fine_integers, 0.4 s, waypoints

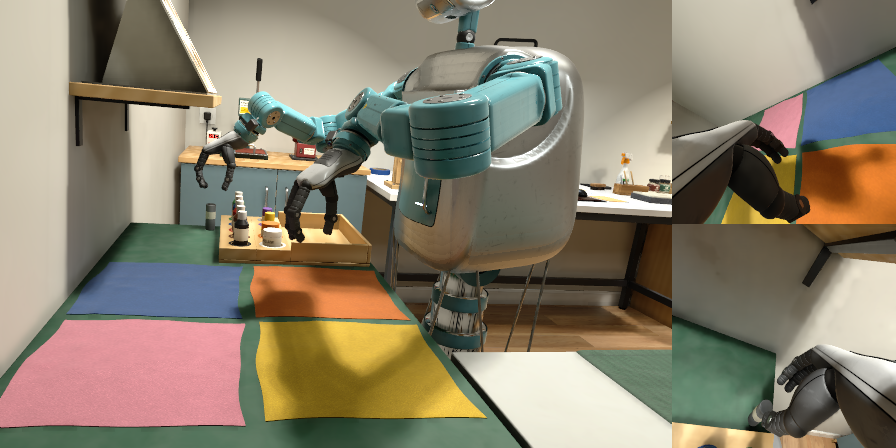R 559 -274 918, 7 16 -98, 91 -42 0, 41, tips 15 19 125, 21 75 125, 4 75 126. L 402 203 930, 0 0 -100, -82 -57 0, 60, tips 15 -10 124, 21 -85 125, 4 -84 125. Base. Camera 570 1006 1131, -24 -94 -22, -97 23 9
55866,-27436,91802,-25587,-16387,-2216,4110,1546,1896,12472,2145,7501,12537,404,7510,12576,40186,20300,92994,-27830,14524,13,5969,1494,-970,12437,2090,-8451,12534,433,-8427,12529,0,0,0

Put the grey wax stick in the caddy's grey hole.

56474,-27570,85794,-25623,-16408,-2276,4123,1552,1925,12473,2141,7455,12534,407,7465,12572,40166,20302,92998,-27831,14525,11,5983,1507,-974,12440,2085,-8472,12534,429,-8407,12526,-2,-2,0
